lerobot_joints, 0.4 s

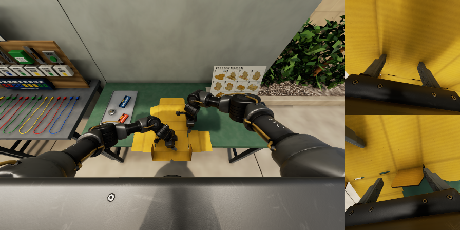R joints 63 9 -98 59 -66 -17 49, 535 -118 58, 1 0 -100, 100 -1 1, 99. L joints 43 11 -82 75 -52 -28 42, 411 -21 18, -1 -38 -93, 100 -1 0, 78. Torso joints 907. Base. Head 0 56. Camera 119 0 810, 56 0 -83, 0 -100 0
{"right_j1.pos": 63.4, "right_j2.pos": 9.2, "right_j3.pos": -97.6, "right_j4.pos": 59.3, "right_j5.pos": -65.7, "right_j6.pos": -16.8, "right_j7.pos": 48.6, "right_grip.pos": 90, "left_j1.pos": 42.8, "left_j2.pos": 10.9, "left_j3.pos": -82.3, "left_j4.pos": 75.2, "left_j5.pos": -51.9, "left_j6.pos": -27.8, "left_j7.pos": 41.7, "left_grip.pos": 71, "t1.pos": 906.5, "forward.pos": 0.0, "left.pos": 0.0, "turn_left.pos": 0.0, "pan.pos": -0.1, "tilt.pos": 56.0}

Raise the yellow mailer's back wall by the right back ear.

{"right_j1.pos": 63.6, "right_j2.pos": 14.0, "right_j3.pos": -94.9, "right_j4.pos": 76.0, "right_j5.pos": -71.9, "right_j6.pos": -22.5, "right_j7.pos": 60.8, "right_grip.pos": 89, "left_j1.pos": 42.7, "left_j2.pos": 10.2, "left_j3.pos": -82.5, "left_j4.pos": 72.7, "left_j5.pos": -51.8, "left_j6.pos": -26.4, "left_j7.pos": 40.8, "left_grip.pos": 71, "t1.pos": 905.7, "forward.pos": 0.0, "left.pos": 0.0, "turn_left.pos": 0.0, "pan.pos": 0.0, "tilt.pos": 56.0}
